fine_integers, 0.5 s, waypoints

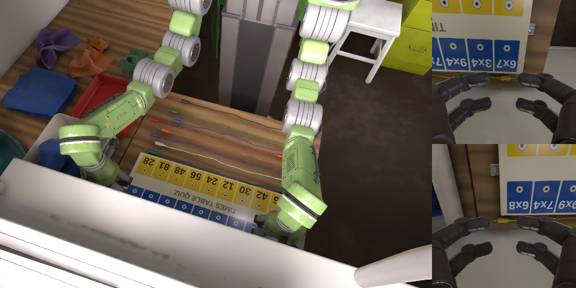R 647 -265 141, 7 0 -100, 1 100 0, 31, tips 18 -24 131, 18 23 131, -18 23 131, -18 -23 131. L 650 220 140, 7 0 -100, 0 100 0, 31, tips 18 23 131, 18 -24 130, -18 -24 130, -18 24 130. Base. Camera 845 95 942, -47 -12 -88, -29 96 2
64731,-26485,14066,86,30734,-18,3104,1842,-2372,13073,1842,2332,13056,-1842,2332,13056,-1842,-2326,13057,64965,21975,13986,59,30705,21,3119,1842,2350,13089,1842,-2369,13043,-1842,-2371,13043,-1842,2373,13043,0,0,0

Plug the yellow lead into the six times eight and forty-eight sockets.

64740,-26535,9880,90,30738,-30,3144,1842,-2365,13074,1842,2390,13038,-1842,2389,13038,-1842,-2381,13039,64949,21903,9806,53,30708,19,3111,1842,2357,13107,1842,-2339,13056,-1842,-2339,13056,-1842,2342,13056,4,1,0
